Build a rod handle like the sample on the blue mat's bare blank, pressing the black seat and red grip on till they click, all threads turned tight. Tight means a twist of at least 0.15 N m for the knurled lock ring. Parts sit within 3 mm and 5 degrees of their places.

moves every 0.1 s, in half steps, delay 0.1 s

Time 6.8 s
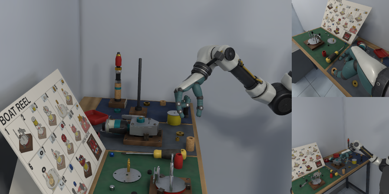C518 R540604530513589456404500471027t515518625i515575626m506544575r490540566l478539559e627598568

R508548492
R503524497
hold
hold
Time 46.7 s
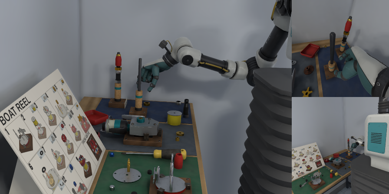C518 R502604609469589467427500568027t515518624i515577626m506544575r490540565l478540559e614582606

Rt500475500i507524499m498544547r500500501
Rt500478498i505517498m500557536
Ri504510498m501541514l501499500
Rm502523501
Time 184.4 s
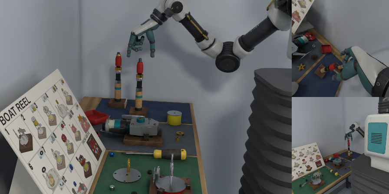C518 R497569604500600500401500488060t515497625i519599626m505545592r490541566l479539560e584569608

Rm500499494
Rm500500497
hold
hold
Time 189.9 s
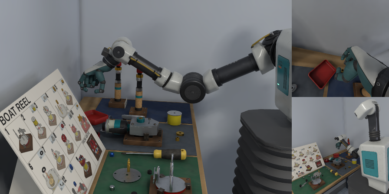C518 R449610595492598480408500538017t517524607i517569608m506543575r490540566l479539560e548593578

R493548531500538502500
R504548532500538500500
R516542529500532500500
R522532521502526500500
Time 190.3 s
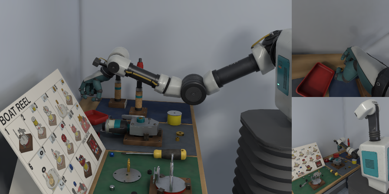C518 R447620602487598483421500561017t517524607i517569608m506543575r490540566l479539560e548594576

R522528513502516501500
R516524506500508500500
R509514502500502500500
hold
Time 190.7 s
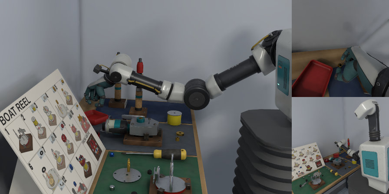C518 R450626605486598485427500568017t517524607i517569608m506543575r490540566l479539560e551599576

hold
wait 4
R501506506
R501518512
R501528514
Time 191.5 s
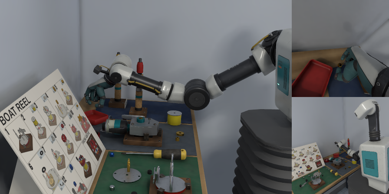C518 R450627605486598485427500568017t517524607i517569608m506543575r490540566l479539560e552599576

R500530508
R501524504
R502516500
hold
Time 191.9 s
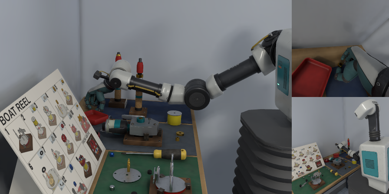C518 R450633607486598485427500568017t517524607i517569608m506543575r490540566l479539560e552600577

hold
R503498497t500505500i501495500
R501496498
Ri500495500
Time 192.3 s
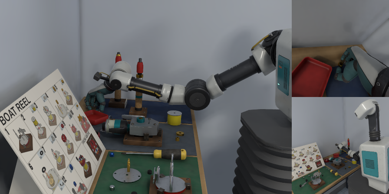C518 R450634607486598485427500568016t518525607i517568608m506543575r490540566l479539560e552600577

Rt500502500i500495500
Rt500502500i500495500
Rt500502500i501495500
Rt500503500i501495500
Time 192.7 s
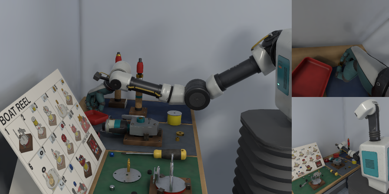C518 R450634607486598485427500568008t518530607i518561608m506543575r490540566l479539560e552600577

Rt500501500i500499500
Rt500502499i500497498m500500498r500501499l500500499
Rt500503498i500496497m500500497r500500497l500500497
Ri501496497m500500497
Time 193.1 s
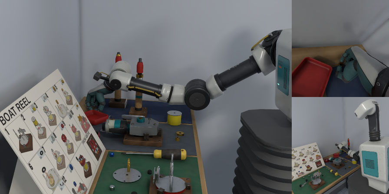C518 R450634607486598485427500568006t518531607i518560609m506543574r490540566l479539559e552600577

Rt500504498i501494497m500500497r500500497l501500497
Rm500500497r500500497
R503494497m500500497l500500498
R503488497m500500497r500500497l500500498
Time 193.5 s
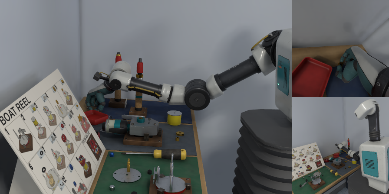C518 R450634607486598485427500568006t518531607i518560608m506544570r491540562l479539556e552600577

R501484498t500503498i501494498m500500497l500501498
R502480500t500502498i501495498m500501498r499501499
R502484500r499502500l500501500
Rt499502498m500500501
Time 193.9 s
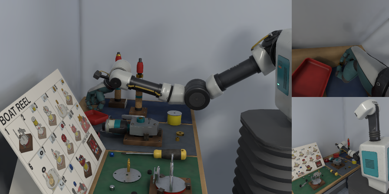C518 R450632607486598485427500568006t518531607i518560609m506544566r490540559l479540553e552599577

Rr500501501l500500501
hold
hold
R500480494
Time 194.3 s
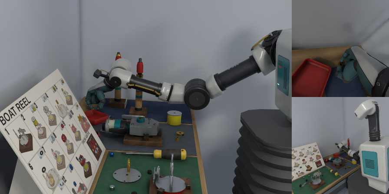C518 R450631607486598485427500568006t518531607i518560609m506544567r490541560l478540554e552599578

R497462486500502500500
R491434471500504500500
R485420456500506500500
R479406448500506500500
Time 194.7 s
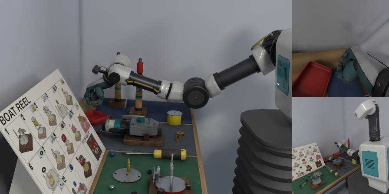C518 R449625605486598485428500569006t518531607i518560609m506544567r490541560l478540554e550597576

R478402444
R481394449500502500500
R486390462
R498390492500496500500
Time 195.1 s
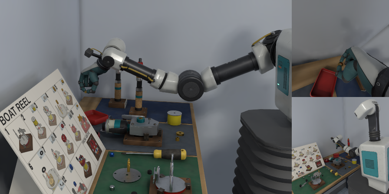C518 R444607595485598485430500571006t518531607i518560609m506544567r490541560l478540554e543587569

R511392520500490500500
R527404551500484500500
R538416571500478500500
R547430581500476500500
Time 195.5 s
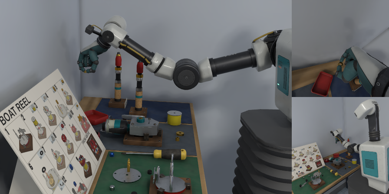C518 R445586597486598484426500567006t518531607i518560609m506544567r490541560l478540554e539578571

R552438586500474500500
R557446587500472500500
R561454588500470500500
R568458584500468500500
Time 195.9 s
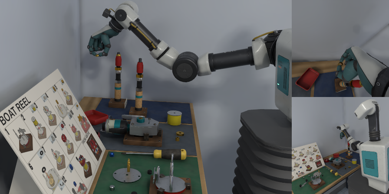C518 R455575614489598482415500553006t518531607i518560609m506544567r490541560l478540554e542575587

R575464576500464500500
R578472555500462500500
R580484530500460500500
R581496492500460500500
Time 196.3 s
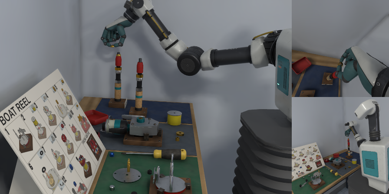C518 R469568630493598480405500532006t518531607i518560609m506544567r490541560l478540554e549573605

R579504460500460500500
R573512430500464500500
R569516413498466499500
R562514408498472499500t499503498i501494497
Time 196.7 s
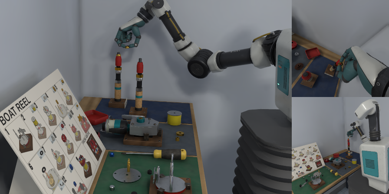C518 R484569625498598480400499506006t518531607i518560609m506544567r490541560l478540554e562579618

R553506415498478499500m500500499r500500499l500501499
R539498433498486499500m500500498r500501498
R528494454498492499500l500501498
R515494476
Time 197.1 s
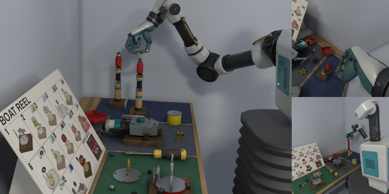C518 R495571609502598480401500490006t518531607i518560609m506544566r490542559l478541554e571584623

R506496490498498500500t499502498i501495497l501500500
Rm500500501r500500501l501499501
Rm500500502r500499501
Rt499502499i501495498r500499502l500499501
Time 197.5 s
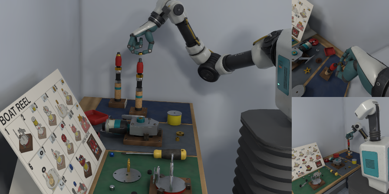C518 R496571606502598479401500488006t518531607i518560609m506544566r490542558l479541553e572584624

Rl500500501
hold
hold
hold
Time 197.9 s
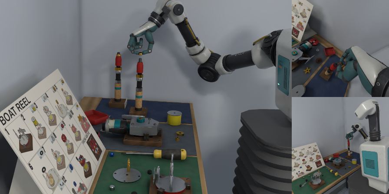C518 R496571606503598479401500488006t517531607i518560609m506544567r490541560l479540554e572584624

R502496493500500506500
R503498489499500511500
R504500484500500515500
R504500484499500513500
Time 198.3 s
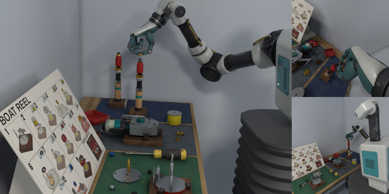C518 R496571605498598479401496488006t517531607i518560609m506544567r490541560l478540554e575584626

R504502484499500511500
R503504489498500507500
R503508495499500504500
R501508498
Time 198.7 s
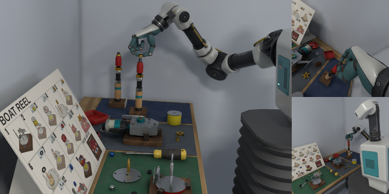C518 R496573603492597478401489488006t517531607i518560609m506544567r490541560l478540554e581583630

R502508500
R501506498
R501508498
R501508498
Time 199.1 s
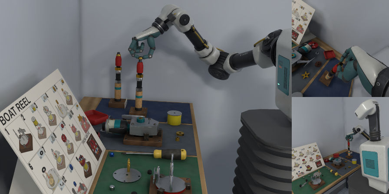C518 R496575603491597478401488488006t517531607i518560609m506544567r490541560l478540554e584583632

R502510500
R502506500
R502508500
R501506498
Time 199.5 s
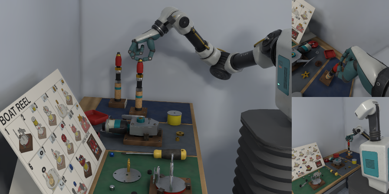C518 R496577603491597478401489488006t517531607i518560609m506544567r490541560l478540554e586583632

hold
R501500498
Rt500502499
hold
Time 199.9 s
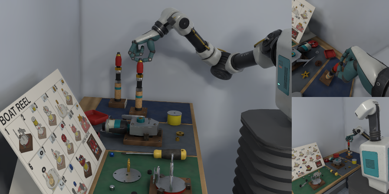C518 R496578603491597478401488488006t517532607i518560609m506544567r490541560l478540554e586584633

Ri501494497m500500499r500500499
Rt500501499i500497498
Rt499500500i500499500m500500501r500500501
Rt500498500i500502500m500500501r500500501
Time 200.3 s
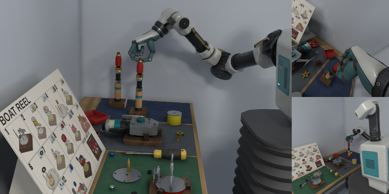C518 R496578603491597478401488488006t518532606i518561609m506544567r490541560l478540554e586584633

Rt500495502i500504500
Rt499492500i499509499m500500502r500500501l500499501
Rt499491501i499507499m500500504r500500502l500500502
Rt499495500i499503499m500500505l500500503
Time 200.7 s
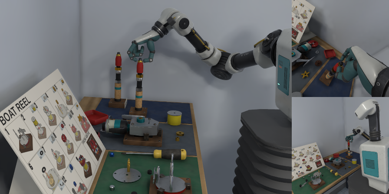C518 R496578603492597478401489488015t517526607i517567608m506544569r490541561l478540555e586584633

Rt500501500m500500504r500500502
Rr500500502l500500502
hold
Rm500500501r500500502
hold
Rr500499501l501499501
R501494498501500498500t500496500i500504500r500499501
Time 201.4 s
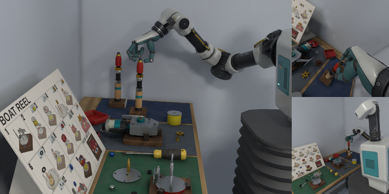C518 R496578603491597478401489488016t517525607i517569608m506544574r490541565l478540558e586584633

R504488493503496487500
R509480485503490479500
R522480472502480483500
R536482464502470491500
